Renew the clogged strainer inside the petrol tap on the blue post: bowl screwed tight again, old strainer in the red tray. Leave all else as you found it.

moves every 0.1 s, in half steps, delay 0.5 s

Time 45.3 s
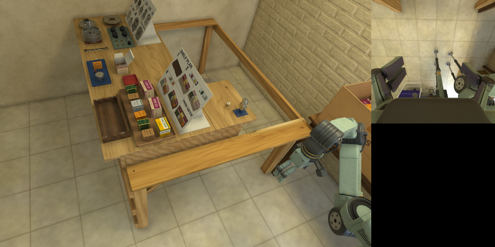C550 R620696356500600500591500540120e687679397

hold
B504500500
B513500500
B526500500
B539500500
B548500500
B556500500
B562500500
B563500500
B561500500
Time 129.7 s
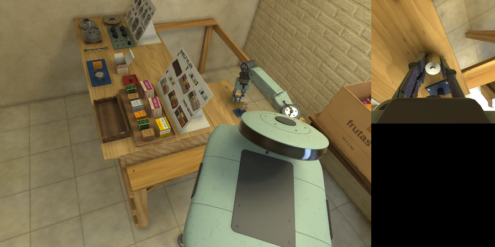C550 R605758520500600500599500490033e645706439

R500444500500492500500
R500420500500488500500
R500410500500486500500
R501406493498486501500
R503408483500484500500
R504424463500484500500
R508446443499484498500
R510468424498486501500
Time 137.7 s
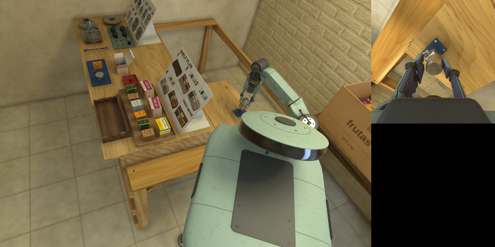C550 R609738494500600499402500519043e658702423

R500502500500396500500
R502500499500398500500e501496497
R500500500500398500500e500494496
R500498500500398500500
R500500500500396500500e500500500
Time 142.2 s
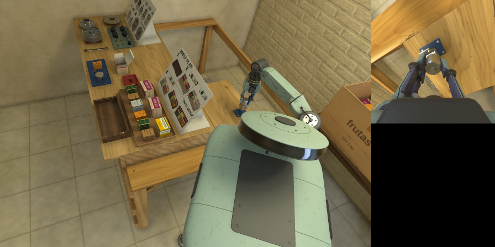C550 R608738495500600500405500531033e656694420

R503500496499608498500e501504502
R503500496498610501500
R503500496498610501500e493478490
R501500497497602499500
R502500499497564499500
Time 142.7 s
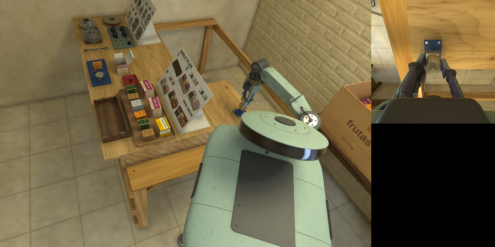C550 R609738495500600500479500598033e656694419

hold
hold
hold
R502500499500494500510
R502500499500482500500
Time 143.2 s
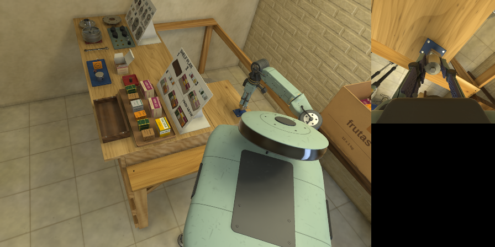C550 R609738495500600500563500577033e654689417

R502500499498446501500
R500500500498410501500
R498500501500394500500
R497500499500392500500e510538517
R500502500500390500500
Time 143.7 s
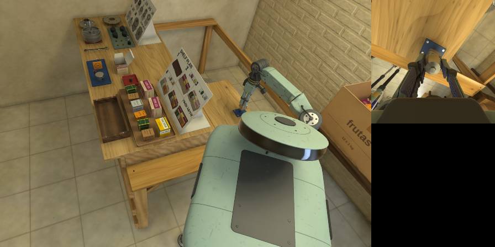C550 R609738495500600500560500580041e654690417

R500502500500390500500
R500500500500390500500
R500500500500392500500e503514505
R500500500500392500500e501504502
R500500500500392500500e501504502
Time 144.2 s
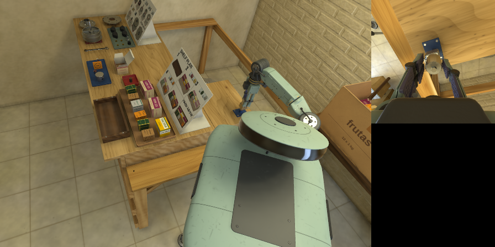C550 R609738494500600500469500595043e657699421

R498500501500388500500e499496498
R498500501500390500500
R500500500500392500500e502502499
R500502500501392502500e501498497
R502500499500390500500e502504499
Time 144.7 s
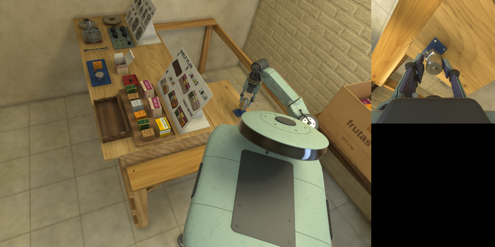C550 R609738494500600500403500523043e658703423

R500500500500392500500e499498498
R500500500500390500500
R500498500500390500500e499494498
R500500500500390500500e500496500
R500500500500392500500e501504502
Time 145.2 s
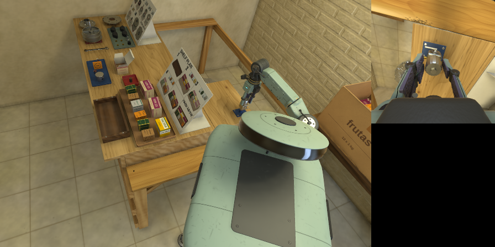C550 R609738494500600500431500428043e658703423

R500502500500388500500e500500500
R500500500500390500500
R500498500500390500500e499494498
R500500500500390500500e499496498
R500500500500390500500e498492496
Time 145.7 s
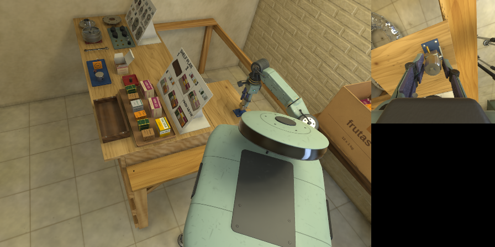C550 R609738494500600500527500404043e658703423

R500502500500392500500e499496498
R500500500500394500500
R500500500500398500500
R500500500500438500500
R500500500500480500500
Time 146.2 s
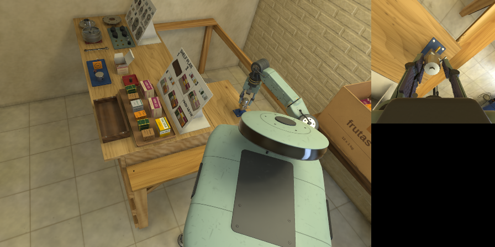C550 R609738494500600500597500476043e658703423

hold
hold
R500500500500506500483
R500500500500518500500
R500500500500554500500
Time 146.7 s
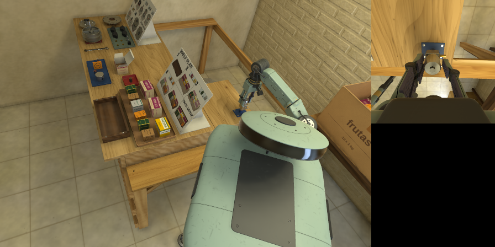C550 R609738494500600500590500543043e658706424

R500500500500590500500
R502500499499606498500
R502500499499610498500e494462483
R502500499500608500492
R503500501500612500500
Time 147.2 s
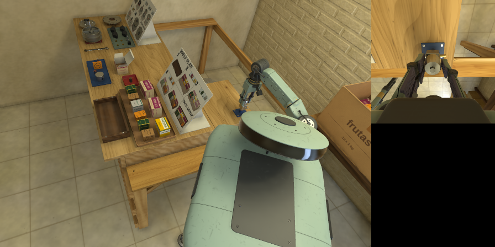C550 R609738495500600500597500524034e658705424

R503500501500612500500
R503500501499612498500e497488495
R504500500499610498500e499498498
R504500500499610498500e502504499
R504500500499612498500e498498501
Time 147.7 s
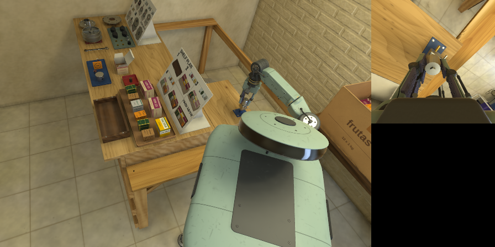C550 R608738494500600500572500430033e656696420

R504500500499610498500e501502502
R504500500499610498500e500498500
R504500498499612498500e501502502
R504500498499610498500
R505500497497610499500e499498498
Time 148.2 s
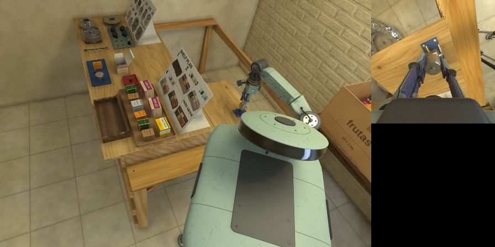C550 R608738495499600500476500403033e656694419

R505500497497612499500e499498498
R505500497497610499500e501506502
R504500498500608500500e500500500
R504500498500608500500e503504501
R504500498500612500500e501498497
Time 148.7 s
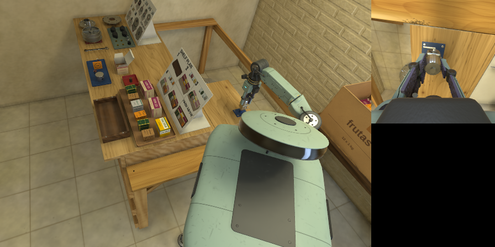C550 R608738495500600500404500472033e656694419

R503500496498610501500e501504502
R503500496498610501500e499498498
R503500496500608500500e501504502
R503500496499608498500e499498498
R503500496497610499500e496486495
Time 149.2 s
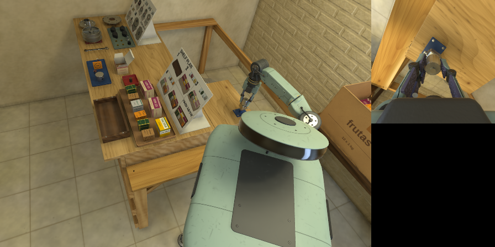C550 R609739495500600500427500568033e656694419

R503500496498610501500e499494498
R501500497500604500500
R502500499497562499500
R502500499497522499500
hold
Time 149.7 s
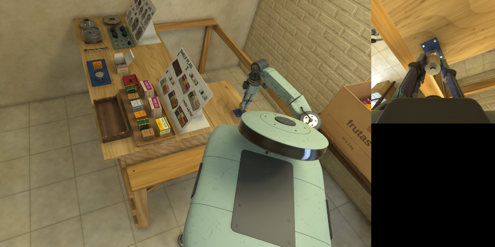C550 R609739495500600500521500598033e656693419

R502500499500500500500
R502500499500500500510
R502500499500494500500
R500500500500482500500
R498500501500446500500e506524513
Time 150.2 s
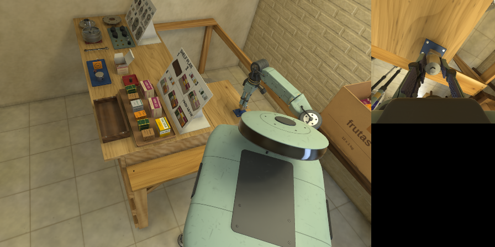C550 R609739495500600500565500576033e655691418

R498500501500408500500
R500500500500392500500
R499500498500390500500
R500500500500390500500
R500500500500392500500e504536518
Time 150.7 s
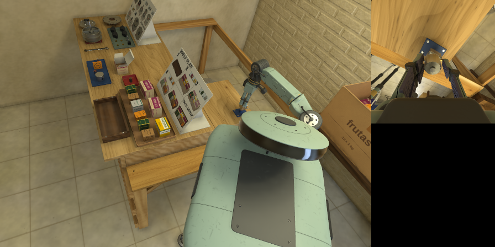C550 R609738495500600500549500587043e656693419

R500500500500392500500e502520510
R498500501500388500500e499502503
R500500500500392500500e500500500
R500502500500390500500e499494498
R500500500500388500500
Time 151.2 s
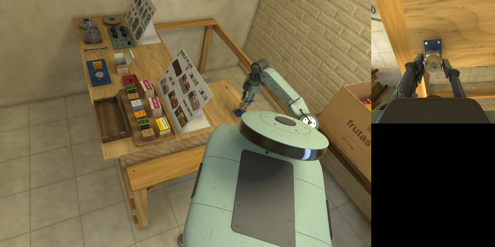C550 R609738495500600500451500587043e658703423

R500498500500390500500e499496498
R500500500500392500500
R500500500500390500500e501506502
R498502501500390500500e500494496
R500500500500390500500
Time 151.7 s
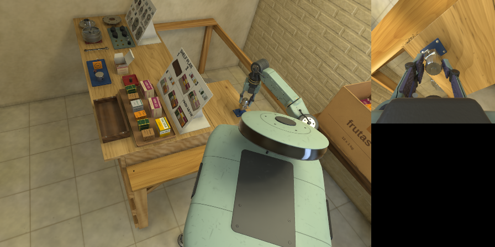C550 R609738495500600500400500501043e658703423

R500500500500388500500e501498497
R500502500501388502500e501498497
R500498500500390500500e500494496
R500500500500390500500e500498500
R500500500500392500500
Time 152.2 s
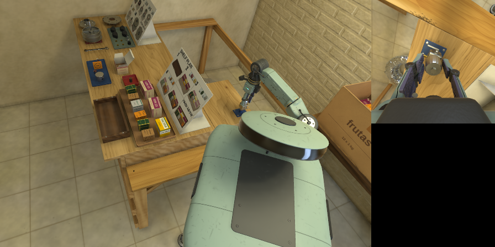C550 R609738495500600500447500415043e658703424

R500500500500390500500e500500500
R500500500500392500500
R500498500500390500500e499496498
R500502500500390500500e498492496
R500500500500390500500
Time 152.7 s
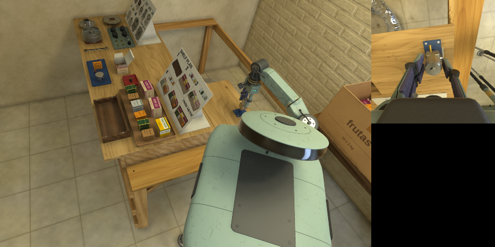C550 R609738495500600500548500412043e658704424

R500500500500390500500
R500500500500398500500e501512506
R500500500500438500500
R500500500500480500500
hold
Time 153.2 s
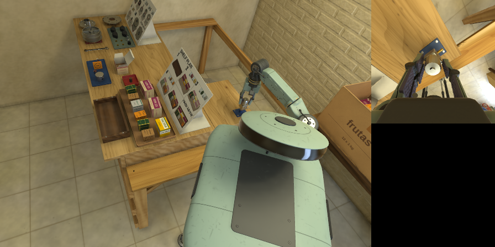C550 R609738495500600500600500497043e658704424

hold
R500500500500506500483
R500500500500518500500
R500500500500554500500
R500500500500590500500
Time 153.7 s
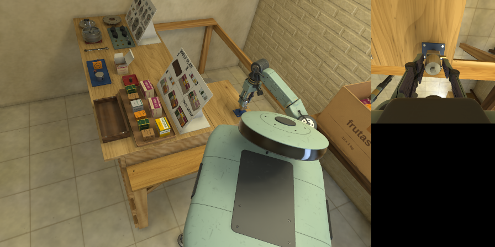C550 R609739495500600500590500544043e658706425

R500500500499608498500e495464485
R500500500499610498500
R500500500500610500492
R500500500500612500500
R500500500500610500500e494478492
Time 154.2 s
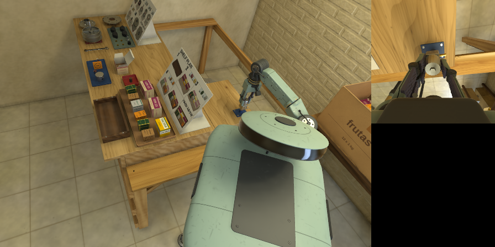C550 R609739495500600500600500507033e658703423

R500500500500608500500e497490495
R500500500499612498500e500500500
R502500499499610498500e500500500
R502500499500608500500e498492496
R503500501500612500500e500498500
